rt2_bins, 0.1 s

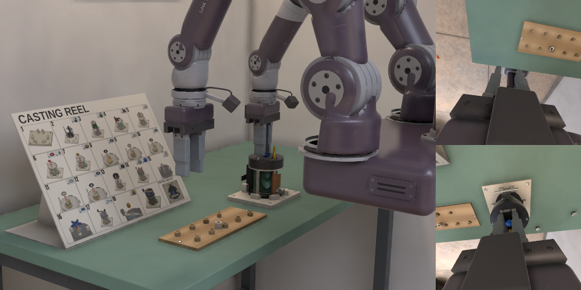R 475 -251 978, -1 0 -100, 7 -100 0, 18. L 369 189 1033, 0 0 -100, -1 -100 0, 32. Base. Camera -401 1183 1348, 57 -80 -21, -81 -58 1

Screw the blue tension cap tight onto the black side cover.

0 127 126 128 128 128 82 222 128 128 128 128 128 128 169 128 128 128
